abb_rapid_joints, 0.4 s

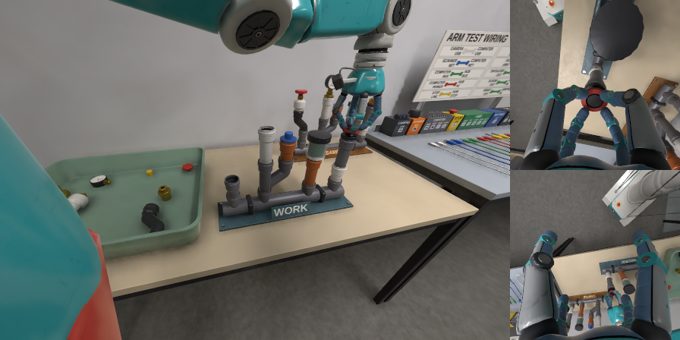R joints 107 40 -79 79 -69 95 152, 487 -100 462, 0 0 -100, 0 100 0, 126, tips 0 -73 123, 72 0 123, 0 72 123, -72 0 123. L joints 77 16 -40 31 58 -93 -41, 628 170 252, 1 -4 -100, -43 90 -4, 27, tips 0 19 122, 22 0 123, 0 -22 123, -21 0 123. Torso joints 522. Base. Head 43 33. Camera 142 60 396, 61 57 -55, 68 -73 0
T_ROB_R: MoveAbsJ [107.0,40.0,-78.6,78.5,-69.0,95.3,151.5], vmax, fine, tool0;
T_ROB_R: g_MoveTo 126.1;
T_ROB_R: Set_thumb [0.0,-72.6,123.2];
T_ROB_R: Set_index [72.4,0.0,123.3];
T_ROB_R: Set_middle [0.0,72.4,123.3];
T_ROB_R: Set_ring [-72.4,0.0,123.3];
T_ROB_L: MoveAbsJ [77.4,16.1,-40.3,30.5,57.8,-92.9,-41.4], vmax, fine, tool0;
T_ROB_L: g_MoveTo 27.4;
T_ROB_L: Set_thumb [0.0,19.0,121.7];
T_ROB_L: Set_index [22.0,0.0,122.6];
T_ROB_L: Set_middle [0.0,-21.8,122.8];
T_ROB_L: Set_ring [-21.1,0.0,122.8];
Set_torso [522.1];
Set_base [0.0,0.0,0.0];
Set_head [42.9,33.2];

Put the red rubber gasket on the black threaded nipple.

T_ROB_R: Set_thumb [0.0,-72.5,123.2];
T_ROB_R: Set_index [72.3,0.0,123.3];
T_ROB_R: Set_middle [0.0,72.3,123.3];
T_ROB_R: Set_ring [-72.3,0.0,123.3];
T_ROB_L: MoveAbsJ [76.9,15.5,-40.5,29.4,57.4,-91.6,-42.0], vmax, fine, tool0;
T_ROB_L: g_MoveTo 12.4;
T_ROB_L: Set_thumb [0.0,6.0,114.7];
T_ROB_L: Set_index [-2.0,0.0,109.6];
T_ROB_L: Set_middle [0.0,2.2,109.7];
T_ROB_L: Set_ring [2.9,0.0,109.8];
